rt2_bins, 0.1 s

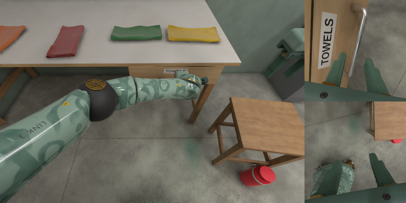R 499 -365 951, 9 0 -100, 0 -100 0, 49. L 656 -117 736, 72 1 -69, -69 0 -72, 33. Base. Head 0 54. Camera 201 0 1226, 58 0 -81, 0 -100 0

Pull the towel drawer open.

0 128 128 128 128 128 128 141 130 129 126 128 128 128 178 128 128 128 128 128
